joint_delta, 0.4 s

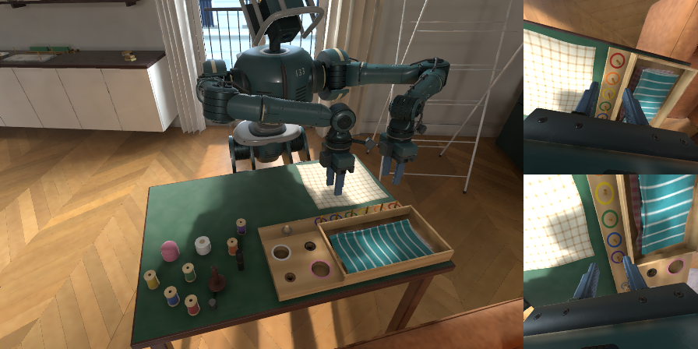R joints 104 3 -101 84 -81 80 -11, 450 63 125, 10 0 -99, 99 1 10, 42. L joints 101 56 -98 111 91 -85 -35, 450 245 126, 11 0 -99, 99 1 11, 42. Torso joints 287. Base. Camera 1037 -274 666, -78 16 -61, 23 97 -3

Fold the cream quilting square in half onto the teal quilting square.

R516503500622519482613500 L511581485636508491554500 B500500500
